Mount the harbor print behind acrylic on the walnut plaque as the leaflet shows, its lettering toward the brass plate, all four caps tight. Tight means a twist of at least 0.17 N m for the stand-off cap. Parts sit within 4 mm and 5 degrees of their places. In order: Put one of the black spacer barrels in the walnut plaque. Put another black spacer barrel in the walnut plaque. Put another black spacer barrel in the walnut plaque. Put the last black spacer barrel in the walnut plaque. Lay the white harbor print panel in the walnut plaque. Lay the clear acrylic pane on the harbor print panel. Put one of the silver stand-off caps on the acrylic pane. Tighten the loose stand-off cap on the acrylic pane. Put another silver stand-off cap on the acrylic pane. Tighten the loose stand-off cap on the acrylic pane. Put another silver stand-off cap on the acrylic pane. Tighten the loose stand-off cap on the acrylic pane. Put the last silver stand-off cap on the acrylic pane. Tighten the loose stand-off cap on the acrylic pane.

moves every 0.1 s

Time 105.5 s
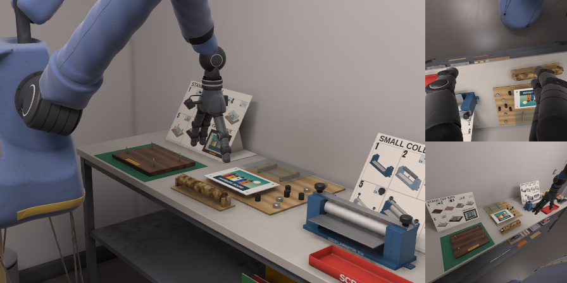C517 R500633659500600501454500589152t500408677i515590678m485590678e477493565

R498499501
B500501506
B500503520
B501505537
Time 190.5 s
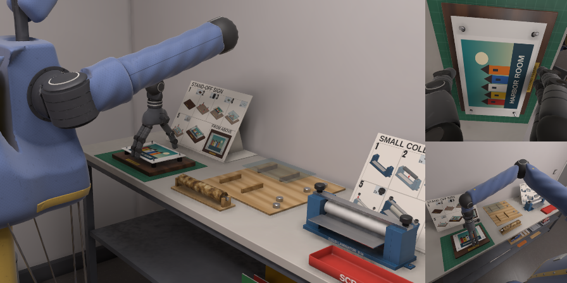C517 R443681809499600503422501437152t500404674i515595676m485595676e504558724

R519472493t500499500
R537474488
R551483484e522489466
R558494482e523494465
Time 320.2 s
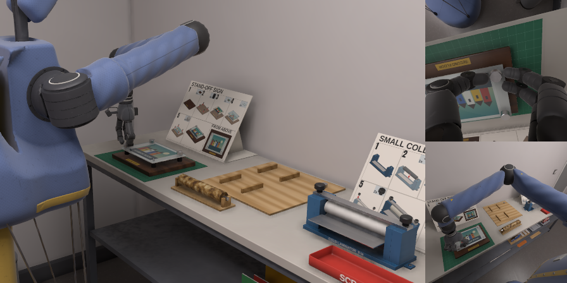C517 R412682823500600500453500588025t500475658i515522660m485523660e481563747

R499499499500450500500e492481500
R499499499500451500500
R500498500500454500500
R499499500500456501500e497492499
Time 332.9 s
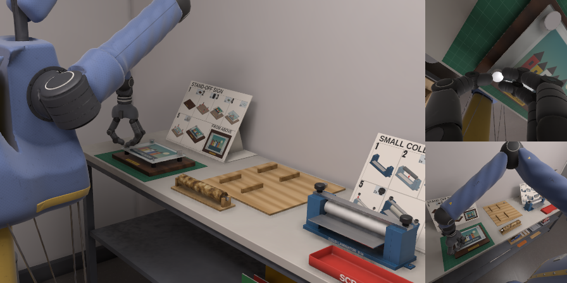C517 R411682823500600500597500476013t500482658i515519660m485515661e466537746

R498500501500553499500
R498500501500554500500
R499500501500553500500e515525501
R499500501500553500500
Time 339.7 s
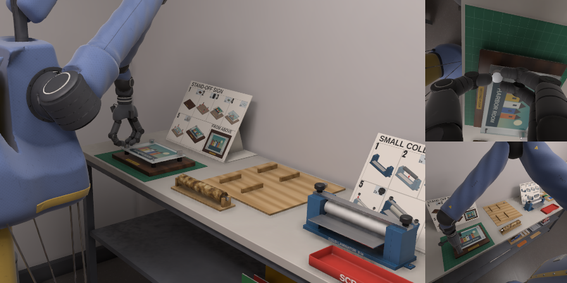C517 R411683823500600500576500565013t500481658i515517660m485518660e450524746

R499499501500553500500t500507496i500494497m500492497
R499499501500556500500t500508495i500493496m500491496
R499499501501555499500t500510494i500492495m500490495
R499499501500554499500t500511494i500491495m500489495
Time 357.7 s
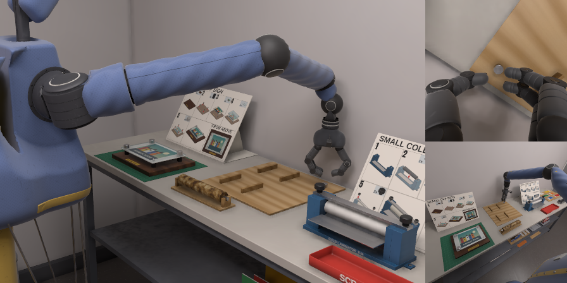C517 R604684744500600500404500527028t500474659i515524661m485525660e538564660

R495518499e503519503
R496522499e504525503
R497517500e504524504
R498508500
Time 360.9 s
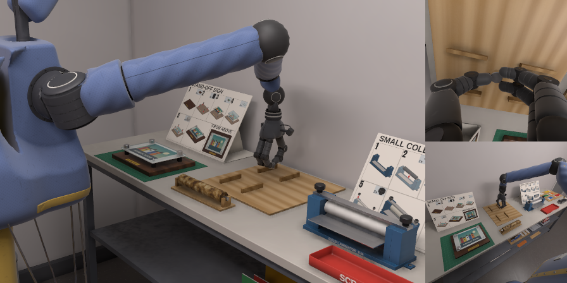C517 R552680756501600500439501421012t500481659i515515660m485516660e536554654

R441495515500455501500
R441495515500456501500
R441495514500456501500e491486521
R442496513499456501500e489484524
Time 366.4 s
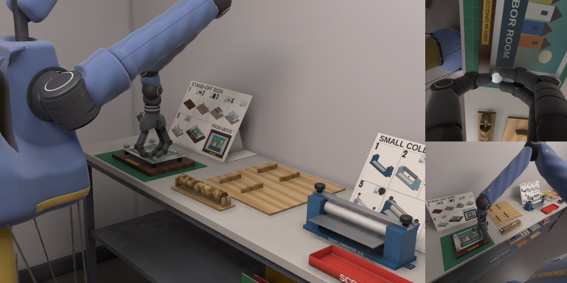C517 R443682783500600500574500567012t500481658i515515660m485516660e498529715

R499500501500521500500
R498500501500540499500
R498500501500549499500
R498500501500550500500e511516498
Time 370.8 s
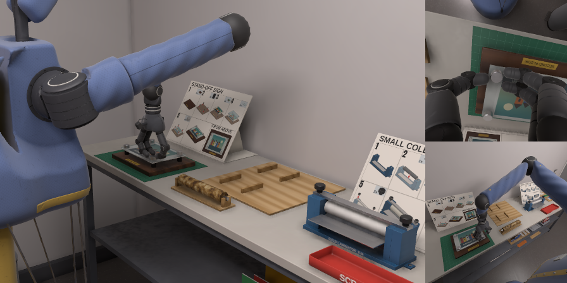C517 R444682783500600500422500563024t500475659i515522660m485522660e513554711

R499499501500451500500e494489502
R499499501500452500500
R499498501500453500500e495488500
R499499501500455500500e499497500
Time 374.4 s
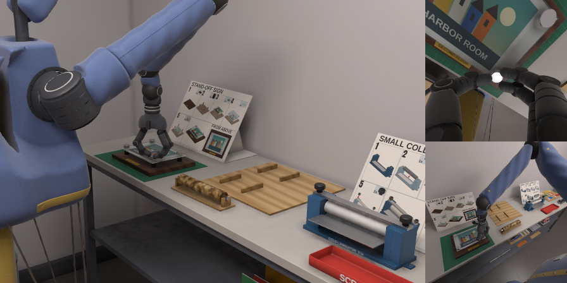C517 R443682783500600500592500462013t500481658i515516660m485516660e495527715

R498499500500551500500
R498499500500551500500
R498499500500551500500e512517498
R498499500499551500500
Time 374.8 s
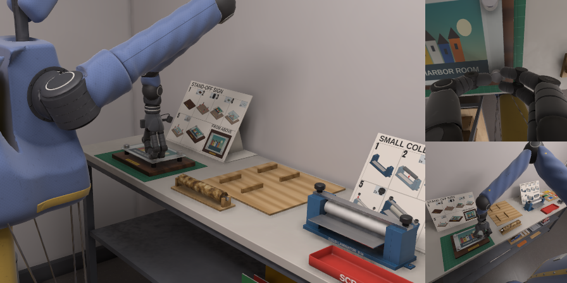C517 R443682783500600501542501409013t500481658i515516660m485516660e501533714

R498499500499550500500
R498499500500550500500e509516499
R498499500500551499500
R498499500499551499500
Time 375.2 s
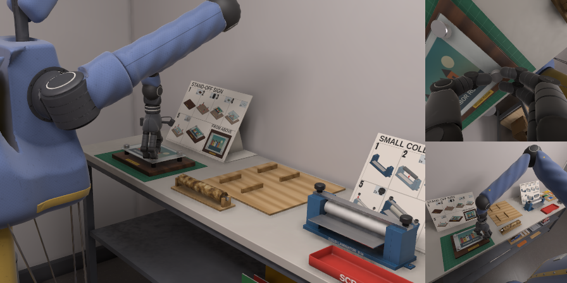C517 R443682783500600500469500405013t500481658i515516660m485515660e505539713

R498499500499550500500e510517499
R499499500500551500500
R499499500500551500500
R499499500500551500500e508516498
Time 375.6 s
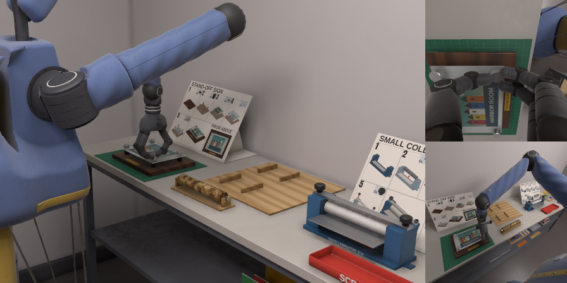C517 R444682783500600500418500443013t500481658i515516660m485515660e509546712

R498499500500550500500
R498499500500550500500
R498499500500550500500e507516498
R498499500500549500500
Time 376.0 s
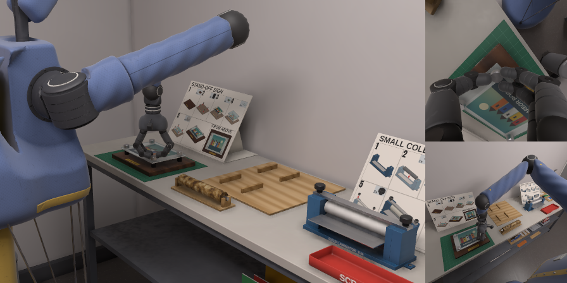C517 R444682783500600500402500522013t500481658i515516660m485515660e512552712

R498499500500549500500e505513499
R498499500500549500500
R498499500500548500500
R498499500500548500500e506515498
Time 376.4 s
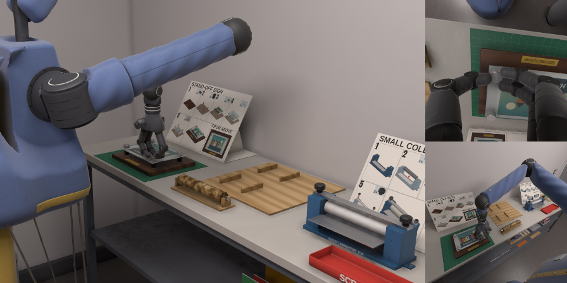C517 R444682783500600500441500581013t500481658i515516660m485515660e514557711

R498499500500549500500
R498499500500549500500e504512499
R498499500500548500500
R498499500500548500500
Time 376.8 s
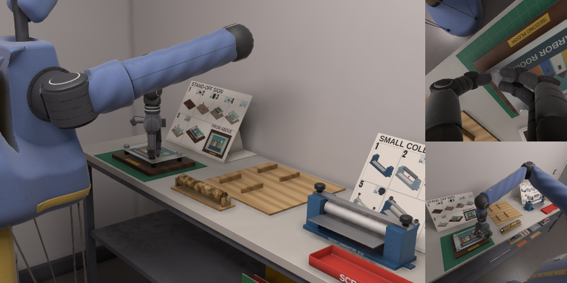C517 R443682783500600500508500600013t500481658i515516660m485515660e516562711

R498499500500540500500t500503499i500497499m500498499e504509498
R498499500500522500500t500501500i500499500m500499500e499497500
Rt500499500i500501500m500502500e497490500
Rt500497500i500503500m500503500e496487500
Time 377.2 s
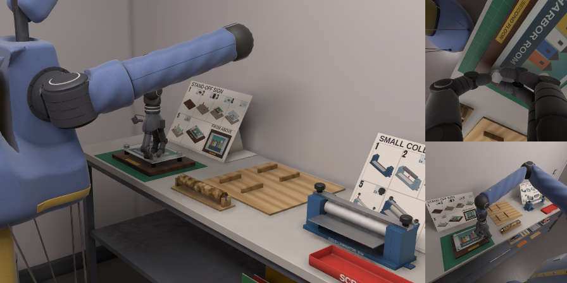C517 R443682783500600500536500593013t500480658i515516660m485516660e516562711

R499499500500490500500t500495500i500505500m500505500
R499499500500471500500i500506500m500506500e497489500
R500499500500457500500t500498500
R499499500500452500500e496488500
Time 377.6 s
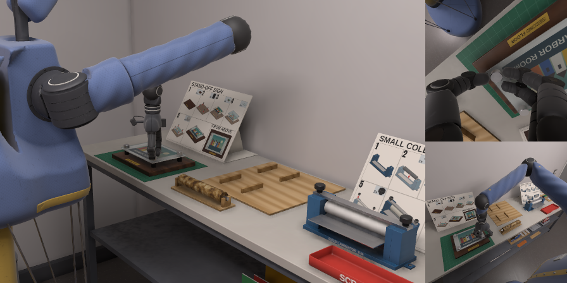C517 R443682783500600500492500600024t500476658i515522660m485522660e514556711

R499499500500452500500
R499498501500451500500e496488500
R499499500500452500500
R499499500500452500500e495487500
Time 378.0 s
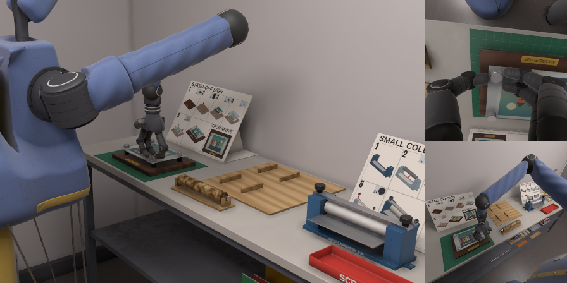C517 R443682783500600500429500570024t500476658i515523660m485522660e512551712

R500499501500453500500e497492500
R499498501500454500500
R499499501500454500500
R499499501500453500500
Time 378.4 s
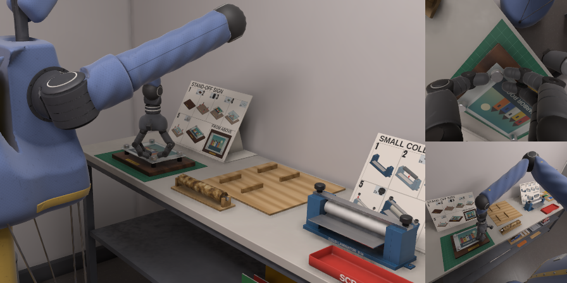C517 R444682783500600500402500518024t500476658i515523660m485523660e510547712

R498499501500451500500
R497498501500450500500e494489501
R498499500500450500500
R498499500500449500500e492486502
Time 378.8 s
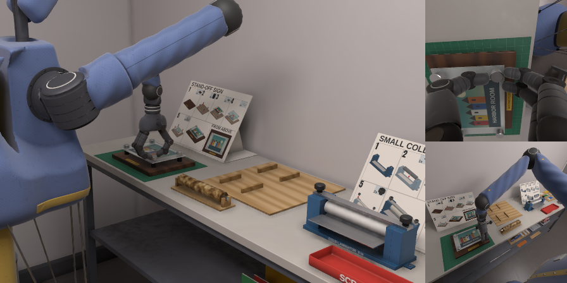C517 R443682783500600500421500439024t500476658i515523660m485523660e507542713

R498498501500449500500
R498498501500450500500e491486502
R498499500500451500500
R498499499500450500500e490486502
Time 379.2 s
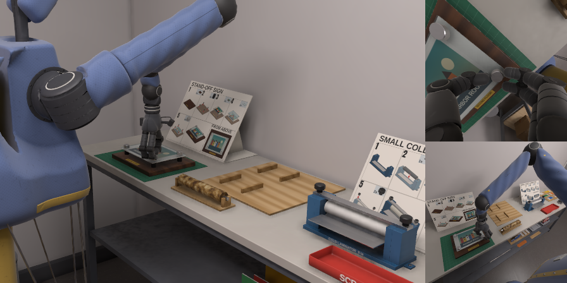C517 R443682784500600500483500402024t500476658i515523660m485523660e502536715

R498499500500450501500
R498499500500450501500e490486502
R498499500500449500500
R498498499501450500500
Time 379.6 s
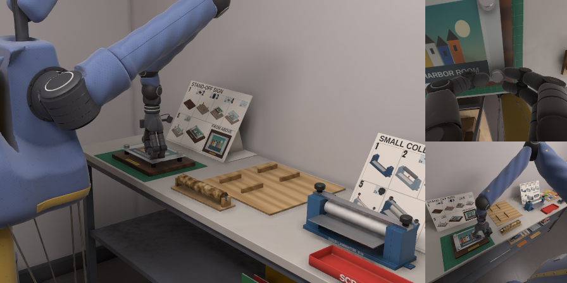C517 R443682784500600500546500411024t500476658i515523660m485523660e497529716

R498498499500450500500e489487502
R499498499500450500500
R498499499500449500500e486486503
R499499499500450501500
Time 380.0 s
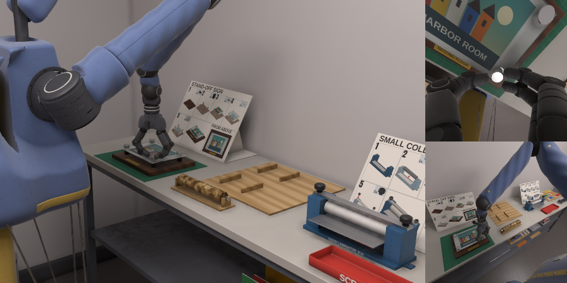C517 R443682783500600500597500475024t500476658i515523660m485523660e491523717

R499499499500450501500e486486503
R499499499500450500500t500506500i500495500m500496500
R499498499500450500500t500507500m500495500
R499499499500450500500i500495500m500495500
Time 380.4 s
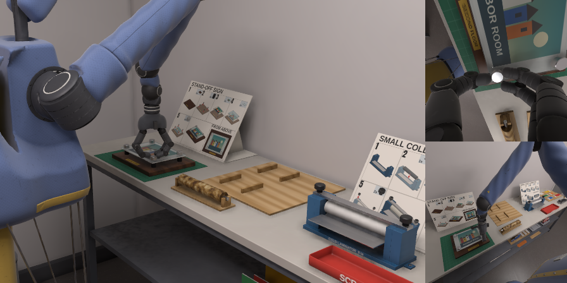C517 R443682783500600500588500547015t500481658i515519660m485519660e485516718

R499499499500462500500t500503500i500495500m500495500
R499499500500483500500t500498500i500498500m500495500
Rt500499500i500498499m500499500
R499499500500500500500t500501498i500497497m500498498
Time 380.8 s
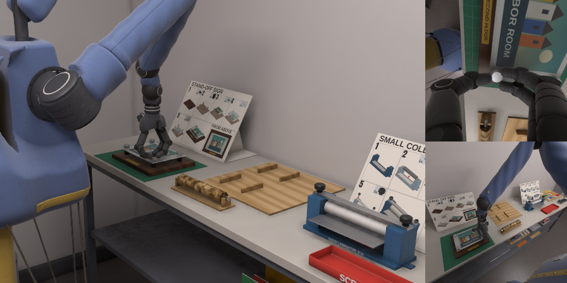C517 R443682783500600500574500567014t500481659i515518661m485516661e482514719

Rt500504497i500496497m500497497
Rt500504497i500495497
R498498500500513500500t500504498i500495498m500497498e504503499
R498498500500533500500m500497499
R498498500500546500500
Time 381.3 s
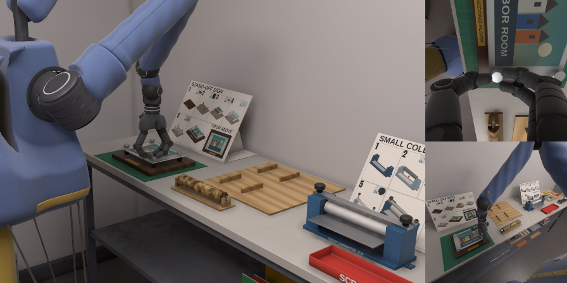C517 R443682783500600500582500557013t500481658i515518660m485516660e484516718

R498499500500551500500t500505498i500494498m500496498e517515497
R498499500500551499500i500494497m500495497
R498499500500551499500
R498499500500551500500t500506497i500493497
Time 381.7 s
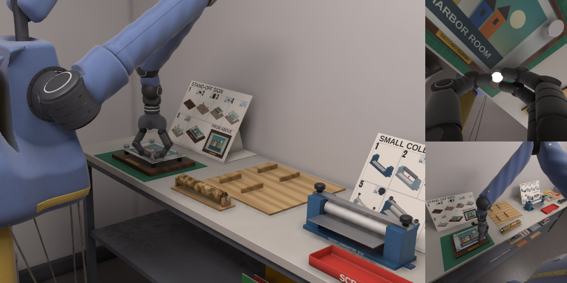C517 R443682783500600500597500477013t500481658i515518661m485516660e491522717

R498499500500550500500e515516497
R498499500500550500500
R498499500499551499500
R499499500499551499500e513517499
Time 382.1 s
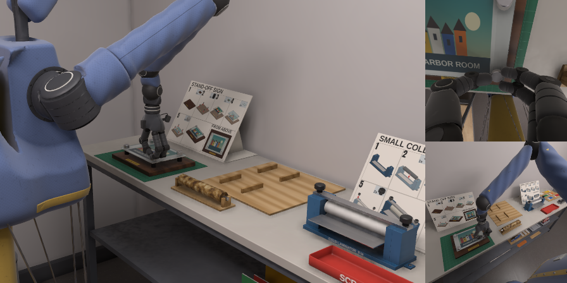C517 R443682783500600500556500417013t500481658i515518661m485516660e497529715

R499499500500550500500
R499499500500550500500e512516497
R499499500500550500500
R499499500499550500500
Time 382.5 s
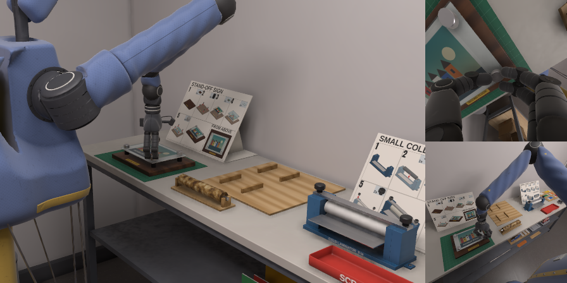C517 R443682783500600501485501401013t500481658i515517661m485516660e502535714

R499499500499550500500e510516499
R498499499500550499500
R498499499500550499500
R499499499500551500500e511517497
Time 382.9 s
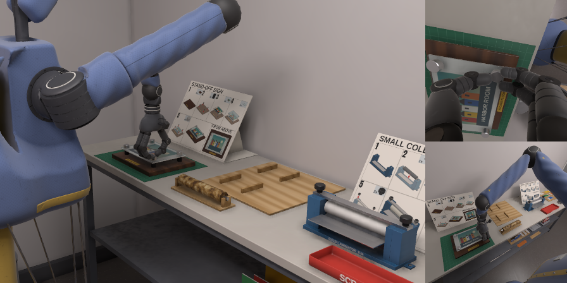C517 R444682783501600500423501437013t500481658i515517661m485516660e506541713

R499499499500551501500
R498499499500550500500e509516498
R498499499500550500500
R498499499500550500500e508516498
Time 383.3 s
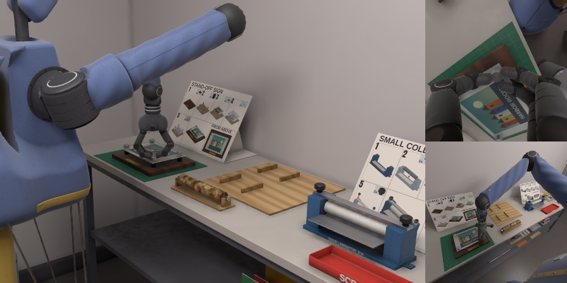C517 R444682783500600500400500507013t500481658i515517661m485516660e510547712

R498499499500550500500
R498499499500550500500e507515498
R498499499500549500500
R498499499500549500500
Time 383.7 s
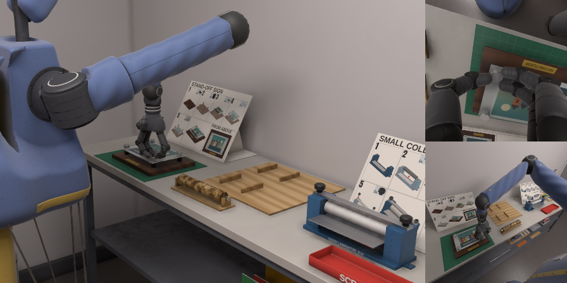C517 R444682783500600500430500571013t500481658i515517661m485516660e513553712

R498499499500549500500e507516498
R497499499500548500500
R497499500500548500500e504511499
R497499500500548500500
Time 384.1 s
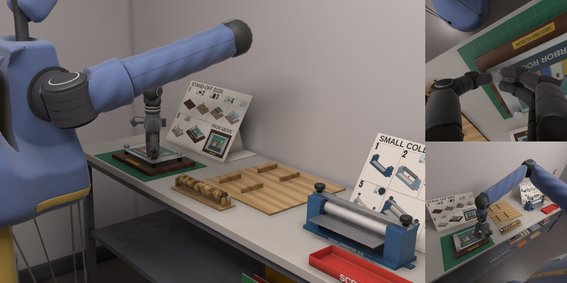C517 R443682783500600500494500600013t500481658i515517661m485516660e515559711

R497499500500544499500t500504498i500495497m500496498
R498499500500527500500t500501499i500499499m500499499e501504500
R498499500500510500500t500499500i500501500m500501500e497490500
Rt500497500i500503500m500503500e496487500
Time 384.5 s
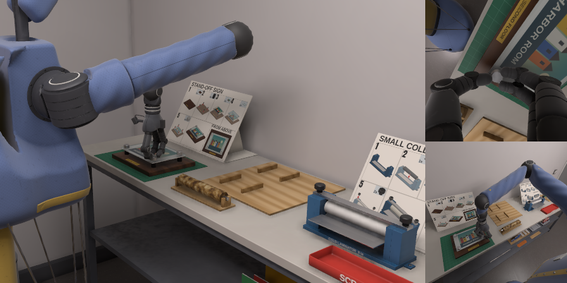C517 R443682783500600500536500593013t500481658i515517661m485516660e515559711

R498499500500494500500t500496500i500504500m500504500e496488500
R499499500500477500500t500495500i500505500m500506500
R499499500500460500500t500497500m500505500e496488500
R499499500500453500500
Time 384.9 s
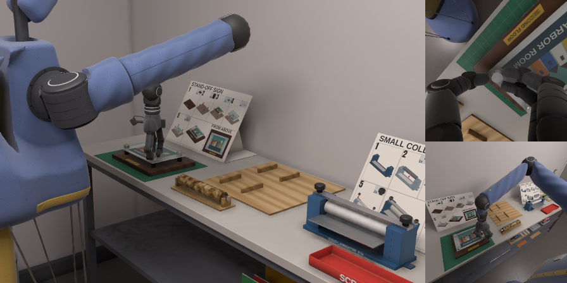C517 R443683783500600500506500600023t500476658i515522661m485522660e513554712

R500499500500452500500m500501500e495487500
R500499501500452500500
R500498501500453500500i500500499e499495499
R499498501500455500500
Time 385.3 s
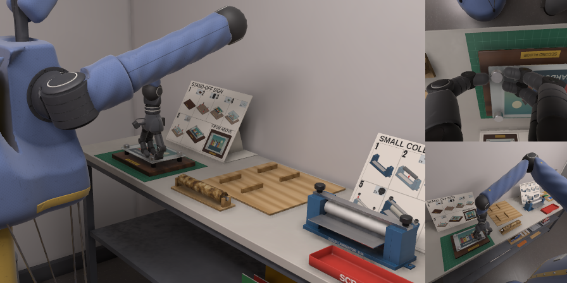C517 R443682783500600500440500580025t500476658i515523661m485523660e511549712

R499499501500455500500
R499499501500452500500
R499499500500450500500e495489501
R498498500500449500500
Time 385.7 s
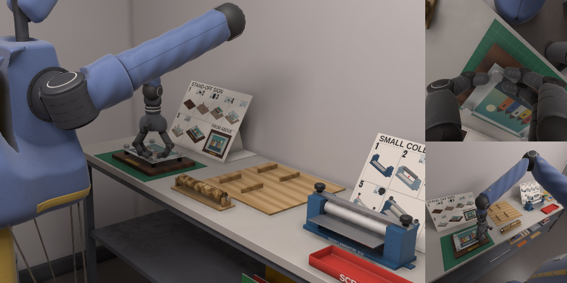C517 R444683783500600500405500531025t500476658i515523660m485523660e509545713

R498499501500450500500e492486502
R498499501500450500500
R499498501500450500500e492486501
R498499501500449500500
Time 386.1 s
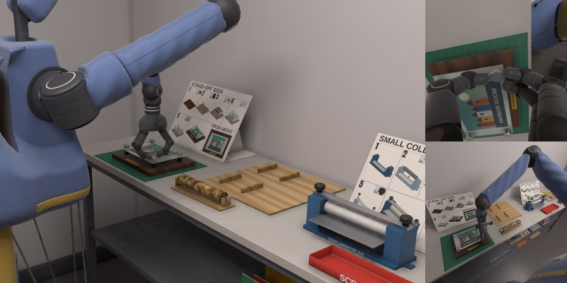C517 R444682783500600500413500450025t500476658i515523660m485523660e505539714

R498499501500450500500e491487502
R498499500500449500500
R498498500500449501500e490485502
R498498500500450500500
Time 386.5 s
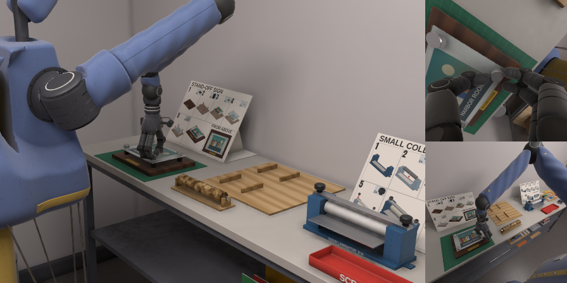C517 R443682783500600500470500405025t500476658i515523660m485523660e500532715

R498499500500450500500
R497499499500450500500e489488502
R498499500500450501500
R498498499500450500500e487485502
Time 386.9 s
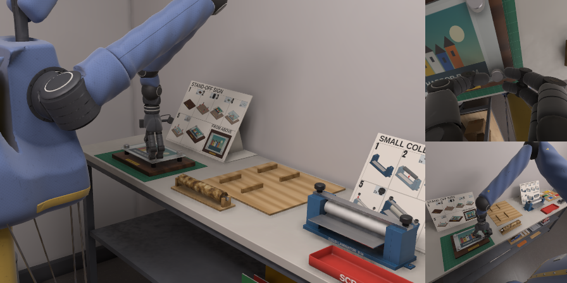C517 R443682783500600500534500406025t500476658i515523660m485523660e494526716

R498499499500450500500
R498499499500450500500e487486503
R498499499500450501500
R499498499500449500500e485486503
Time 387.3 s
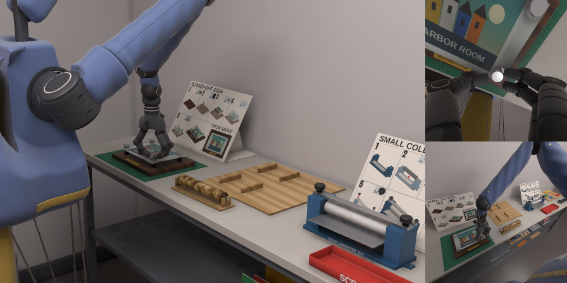C517 R443683783500600500589500454025t500476658i515523660m485523660e488520718

R499498499500449500500
R499499499500450500500t500502500i500498500m500497500e484487504
R499499499500450501500t500505500i500495500m500495500
R500499499500450501500m500495500e484488504
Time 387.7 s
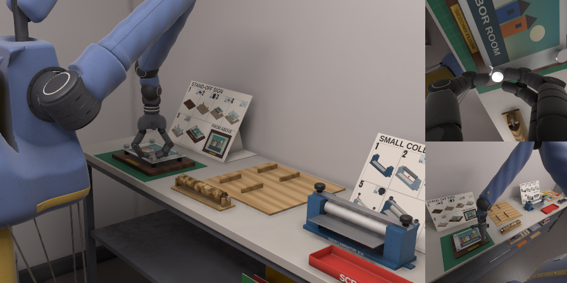C517 R443682783500600500594500535021t500478658i515521660m485521660e481514719

R500499499500459500500t500504500i500495500m500495500
R499499500500478500500t500503500i500495500m500495500
Rt500503500i500500499m500498500
Rt500503500i500501499m500500499
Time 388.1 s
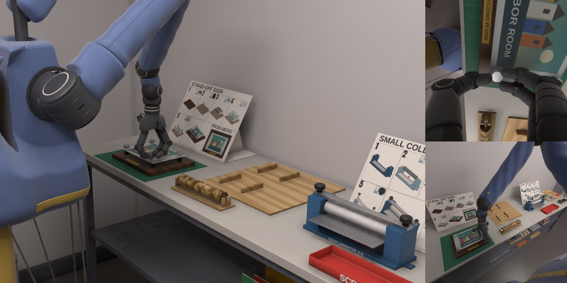C517 R443682782500600500574500567013t500482659i515518661m485516661e477511720

Rt500500499i500498499m500498499
Rt500501498i500496498m500496498
Rt500503497i500494497m500494497
Rt500505497
Ri500494498m500494498
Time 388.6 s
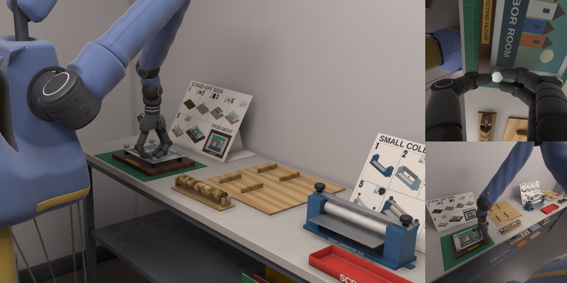C517 R443683783500600500574500567013t500481658i515517660m485516660e477511720

hold
hold
R498498500500520500500t500507496i500493497m500493497
R497498500500541500500t500511494i500490495m500490495
R497499500500550500500t500513492i500488494m500488493e519515496
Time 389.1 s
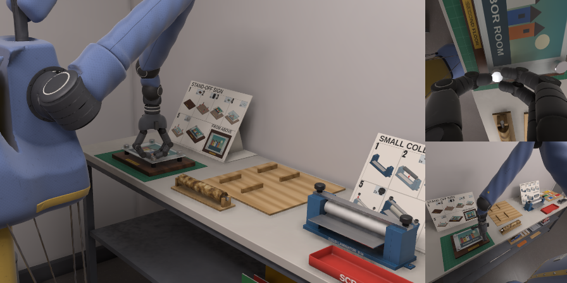C517 R443682783499600500594501535013t500482659i515517661m485516661e481513719

R497499500500551499500t500514492i500487494m500487493
R497499501500551499500
R498499501500551500500e518516497
R498499501500550500500
